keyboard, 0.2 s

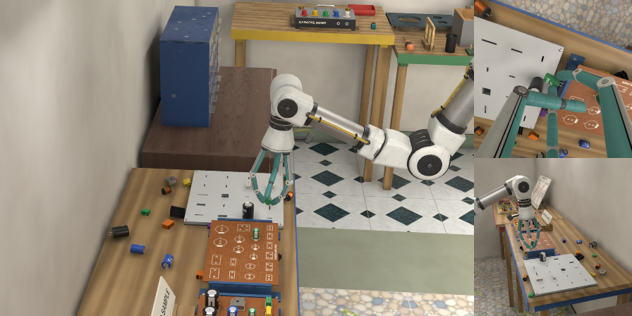R 104 958 1656, -10 99 -2, -24 -4 -97, 36, tips 0 46 164, 13 5 201, -12 5 201. Base. Camera 1033, 1 45 89, 100 -2 0

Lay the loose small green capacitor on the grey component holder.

> a13 w16 k3 e18 l1 x15
